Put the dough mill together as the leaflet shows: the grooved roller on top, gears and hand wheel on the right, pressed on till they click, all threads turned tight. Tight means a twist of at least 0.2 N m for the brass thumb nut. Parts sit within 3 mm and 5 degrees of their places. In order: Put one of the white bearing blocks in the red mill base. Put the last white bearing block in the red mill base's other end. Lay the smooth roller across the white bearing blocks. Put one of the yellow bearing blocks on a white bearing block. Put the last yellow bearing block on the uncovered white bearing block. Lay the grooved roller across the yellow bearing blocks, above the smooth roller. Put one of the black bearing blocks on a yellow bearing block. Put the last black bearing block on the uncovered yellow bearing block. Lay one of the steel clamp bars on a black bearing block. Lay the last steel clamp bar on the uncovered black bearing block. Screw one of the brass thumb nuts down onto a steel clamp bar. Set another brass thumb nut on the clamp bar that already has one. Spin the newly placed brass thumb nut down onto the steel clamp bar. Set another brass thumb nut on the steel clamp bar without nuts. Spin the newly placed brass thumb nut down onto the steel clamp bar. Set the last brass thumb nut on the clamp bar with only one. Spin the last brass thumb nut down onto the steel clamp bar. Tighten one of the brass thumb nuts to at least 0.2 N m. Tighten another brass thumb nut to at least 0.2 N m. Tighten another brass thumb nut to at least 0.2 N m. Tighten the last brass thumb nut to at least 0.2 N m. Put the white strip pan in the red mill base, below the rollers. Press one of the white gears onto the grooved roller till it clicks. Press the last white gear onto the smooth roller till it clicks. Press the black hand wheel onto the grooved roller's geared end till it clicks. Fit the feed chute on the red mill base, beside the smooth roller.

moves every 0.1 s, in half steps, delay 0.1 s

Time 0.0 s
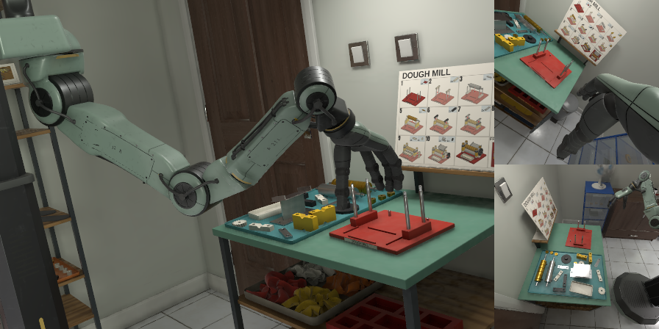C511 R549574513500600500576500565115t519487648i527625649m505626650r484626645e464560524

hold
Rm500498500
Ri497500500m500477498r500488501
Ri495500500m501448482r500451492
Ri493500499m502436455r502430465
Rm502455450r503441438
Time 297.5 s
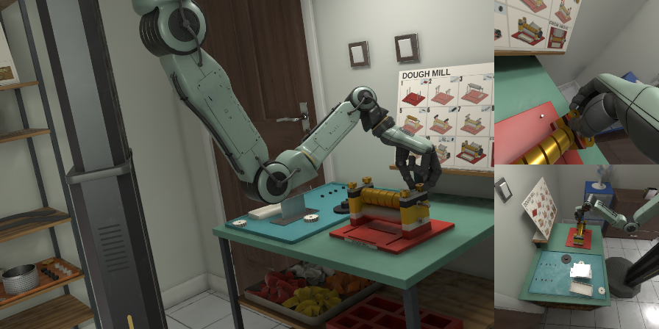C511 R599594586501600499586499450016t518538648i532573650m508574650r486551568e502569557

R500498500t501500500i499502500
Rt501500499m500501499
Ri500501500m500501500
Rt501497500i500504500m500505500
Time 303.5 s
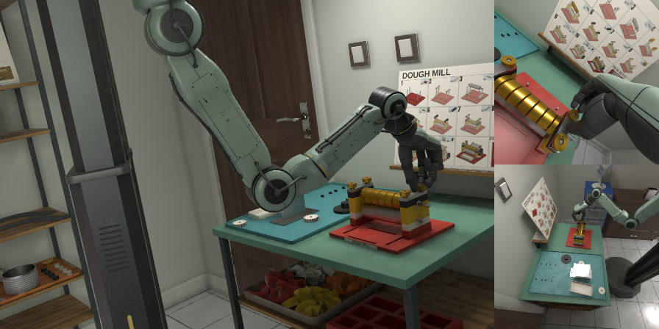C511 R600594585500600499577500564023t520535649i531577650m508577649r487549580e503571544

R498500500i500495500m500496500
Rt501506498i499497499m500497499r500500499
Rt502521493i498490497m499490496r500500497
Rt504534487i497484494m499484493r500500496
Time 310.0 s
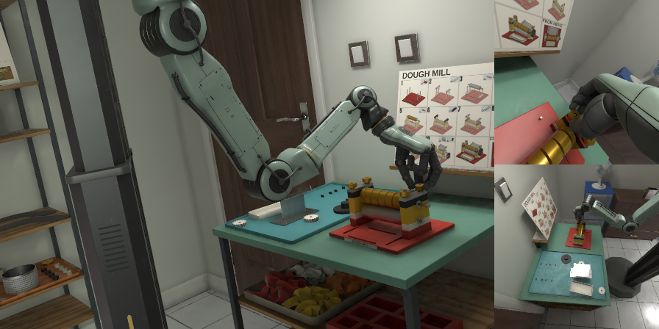C511 R600594586501600499586499449019t515537647i532574649m507575649r487552568e502569557

Rt501495500i500505500m500505500r500499501
Rt503494501i499507500r500498506
Rt503495501i499507500m501503500
Ri499503500r500499507
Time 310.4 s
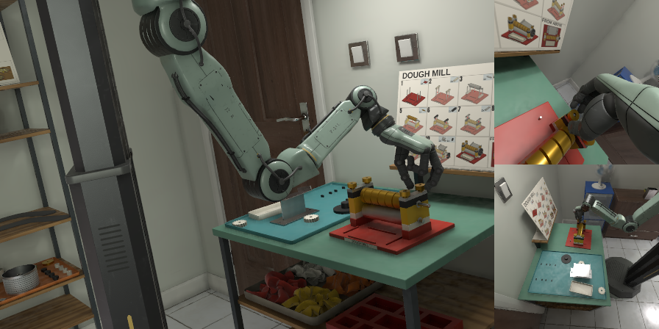C511 R599594585501600499586499449030t518531648i531581649m508580650r487550573e502569557

R500502500500480502500t501500500r500499506
R500502500500448502500m500501500r500499505
R498500498502428500500
R498498498502424500500
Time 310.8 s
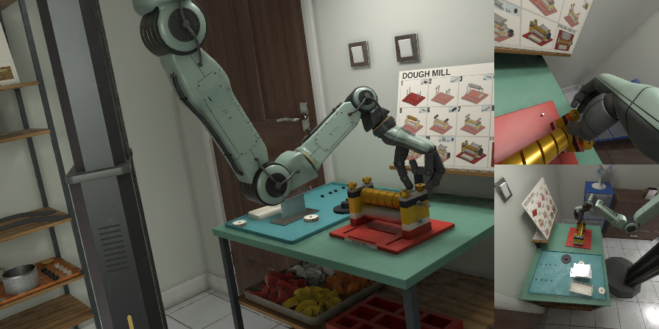C511 R599595586500600498596500472031t519531648i530582649m508581650r487549579e500570554

R500498498502426500500r500500501
R502500500502428500500
R500500500502428500500
R500500498502428500500
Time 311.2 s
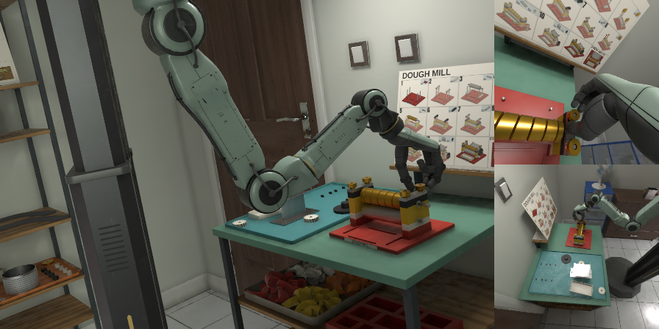C511 R599594585500600499596501527032t519531648i530582649m508581650r487549580e498572547

R500500498502430500500i500501500m500499500
R500498498502452500500t501503500i500497500m500496500
Rt501507500i500494500m500493500
Rt501509500i500490500m500495500
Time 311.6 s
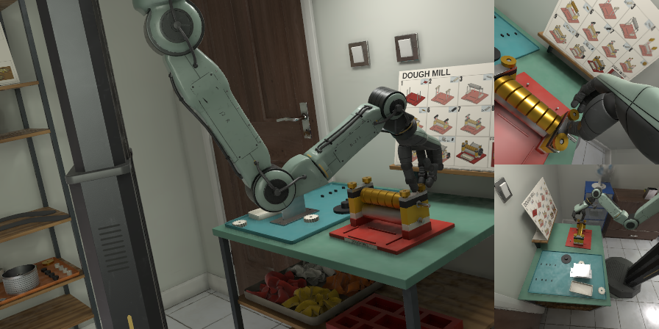C511 R600594585500600499577500564025t519534648i530579650m508578650r487549580e503571544

Rt500503500i500496500m500495500
R500500500500500500500t500497500m500501500
Rt501509497i499496498m500494497r500500499
Rt502524492i498489497m499488495r500500496
R500500500500502500500t503526491i498488496m499487494
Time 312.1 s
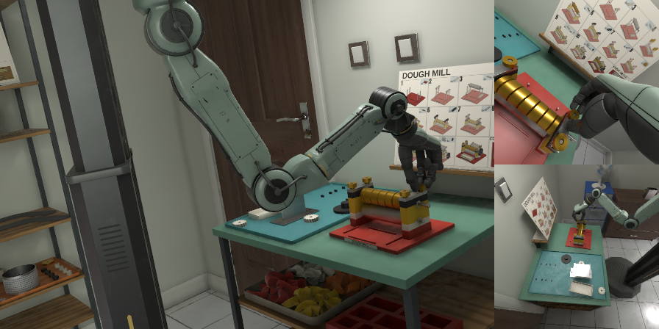C511 R600594585500600499577500564019t520537648i530575649m508575649r487549579e503571544

R500500500500524500500t502525491i499488496m499487495r500500496
R500500500500554500500t502526491i499487496r500500497
R500500502500568500500t503528490m500487495r500500497
R500500502498572498500t506531488i497485495m500485494r500500497
